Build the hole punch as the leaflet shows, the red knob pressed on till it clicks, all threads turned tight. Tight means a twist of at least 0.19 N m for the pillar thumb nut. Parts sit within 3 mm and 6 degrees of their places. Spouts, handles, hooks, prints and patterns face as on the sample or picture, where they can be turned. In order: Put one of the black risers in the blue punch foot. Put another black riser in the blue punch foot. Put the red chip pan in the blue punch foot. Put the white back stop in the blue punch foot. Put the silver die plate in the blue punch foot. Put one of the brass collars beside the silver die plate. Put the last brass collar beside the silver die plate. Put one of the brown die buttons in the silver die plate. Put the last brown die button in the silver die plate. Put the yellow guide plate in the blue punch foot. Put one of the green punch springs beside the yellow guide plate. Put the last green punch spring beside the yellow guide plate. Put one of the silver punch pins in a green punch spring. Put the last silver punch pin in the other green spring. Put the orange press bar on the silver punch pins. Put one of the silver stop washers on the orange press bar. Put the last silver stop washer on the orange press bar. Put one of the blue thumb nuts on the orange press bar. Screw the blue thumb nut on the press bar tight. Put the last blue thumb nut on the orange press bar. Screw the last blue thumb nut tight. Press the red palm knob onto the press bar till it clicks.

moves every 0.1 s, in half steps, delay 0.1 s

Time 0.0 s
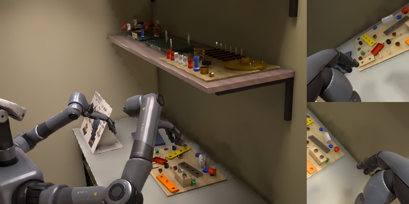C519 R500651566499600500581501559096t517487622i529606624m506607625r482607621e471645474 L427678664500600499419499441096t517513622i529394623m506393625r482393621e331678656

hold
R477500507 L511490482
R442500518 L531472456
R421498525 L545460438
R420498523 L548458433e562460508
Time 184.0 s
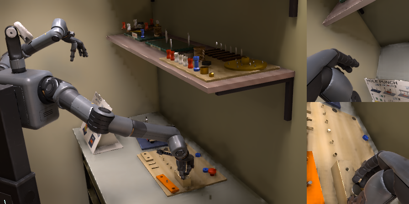C519 R522719626498600501542500591027t516525624i525569625m506569625r487540567e442626581 L385602775500600499451499413096t517513622i529394623m506393625r482393621e292595762

hold
Rt500506500i499494500m500495500
hold
Rt500506500i499493500m500495500
Rt500505500i499493500m500495500
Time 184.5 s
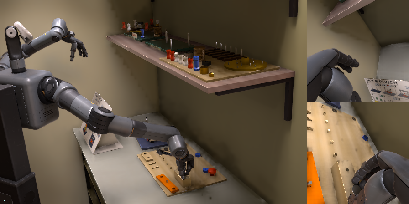C519 R522719626498600501542500591019t516529624i525565625m506565625r487540567e442626581 L385602775500600499451499413096t517513622i529394623m506393625r482393621e292595762

Rt500501500i499493500m500494500
Rt501503499i500497499m500499499
Rt501507498i500496498m500498498r500500498
Rm500499498r500500497
R499496497t501509498i500495498m500497499
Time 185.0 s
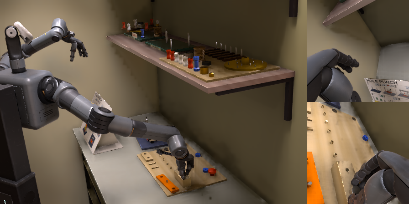C519 R522719627498600501542500591016t516530624i525562625m506563625r487540566e442626581 L385602775500600499451499413096t517513622i529394623m506393625r482393621e292595762

R501482498t501508498r500500497
R500468500
R499462502m500496499r500500497
R499462504
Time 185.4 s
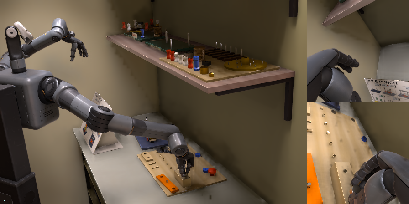C519 R522715626498600500542500591015t517531624i525562625m506563625r487540563e442624580 L386602775500600499451499413096t517513622i529394623m506393625r482393621e292595762

R497460507e499468491
R492460520500502500500r500501499e501458492
R488460541500504500500e507452499
R481464564500506500500e514442508 L497500501
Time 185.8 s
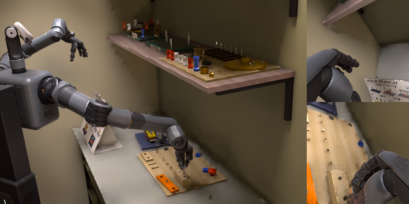C519 R521707628498600500542501591015t517531624i525562625m506563625r487540561e442616578 L385602775500600499451499413096t517513622i529394623m506393625r482393621e292595762

R471472583500508500500e518446514
R467478594500510500500e517460517
R467480599500510500500e516470519
R467482599502510501500e519486523
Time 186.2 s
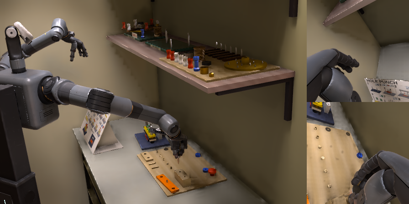C519 R516700645498600500548501588015t517531624i525562625m506563625r487541560e445605580 L385602775500600500451499413096t517513622i529394623m506393625r482393621e292595762

R468482597502510501500e515508517 L503498499
R469482595502512501500e510530508
R468480597503512499500e514538514
R469482600501510498500e518538524 Le500500500
